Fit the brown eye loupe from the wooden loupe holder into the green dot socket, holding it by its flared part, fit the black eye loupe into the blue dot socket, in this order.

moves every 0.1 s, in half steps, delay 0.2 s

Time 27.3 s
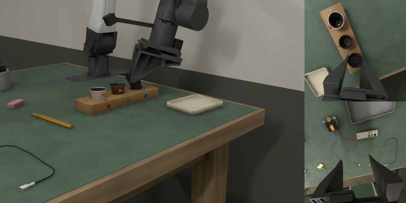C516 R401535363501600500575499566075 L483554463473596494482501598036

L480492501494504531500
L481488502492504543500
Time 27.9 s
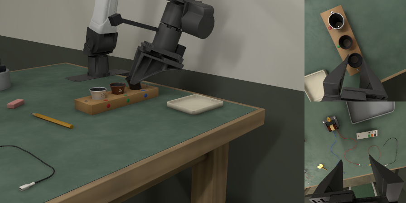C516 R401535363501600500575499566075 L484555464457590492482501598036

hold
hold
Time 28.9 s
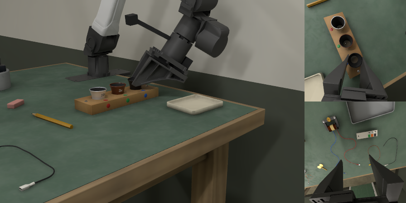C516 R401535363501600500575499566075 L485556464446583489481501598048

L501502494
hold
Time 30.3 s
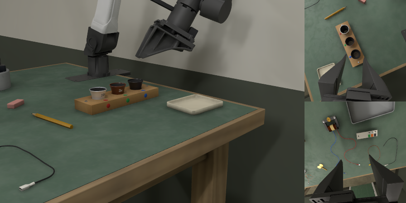C516 R401535363501600500575499566075 L489538466453585475482519597048

hold
hold
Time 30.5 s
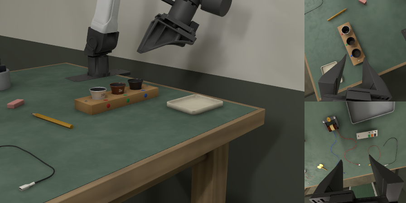C516 R401535363501600500575499566075 L490537466453584473482520596048

L497494500496500501500
hold
hold
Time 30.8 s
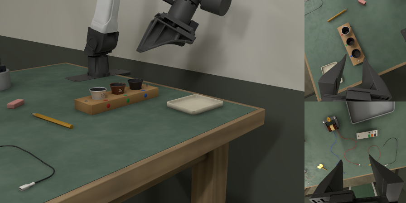C516 R401535363501600500575499566075 L490536466453584473482521596048

hold
hold
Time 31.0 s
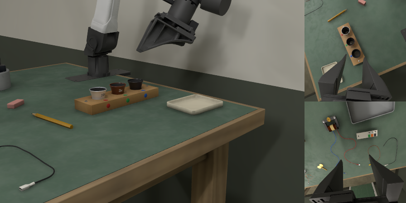C516 R401535363501600500575499566075 L489536467453584473482521596048

hold
hold
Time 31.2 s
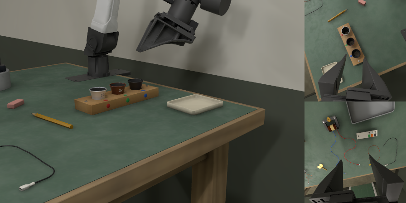C516 R401535363501600500575499566075 L489536467453584473482521596048

hold
hold
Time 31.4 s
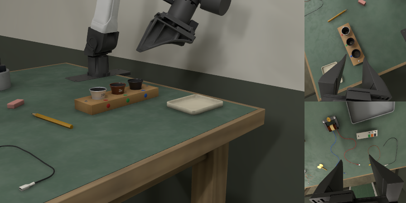C516 R401535363501600500575499566075 L489536467453584473482521596048

hold
hold
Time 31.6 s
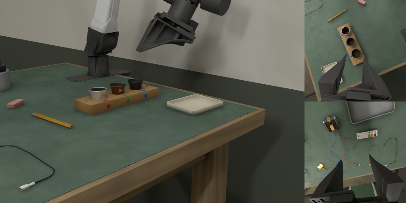C516 R401535363501600500575499566075 L489536467453584473482521596048

hold
hold
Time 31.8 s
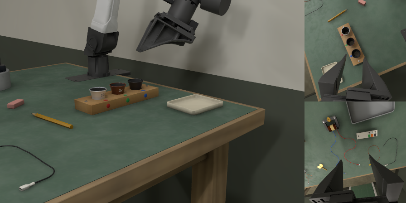C516 R401535363501600500575499566075 L489536467453584473482521596048

done
